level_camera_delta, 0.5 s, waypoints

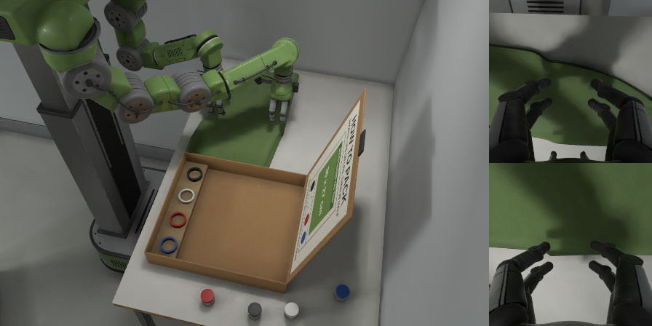R 117 1151 1075, 0 100 1, 23 0 97, 60, tips 18 -38 147, 18 38 147, -18 38 146, -18 -38 146. L -85 1167 1124, 12 99 -3, 23 0 97, 60, tips 18 38 147, 18 -38 147, -18 -38 147, -18 38 147. Base. Camera 1220, 0 80 60, 100 0 0

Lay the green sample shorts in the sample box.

R500500502499500500501t500500500i500500500m500500500r500500500 L501501502499500500501t500500500i500500500m500499500r500500500 B499502500
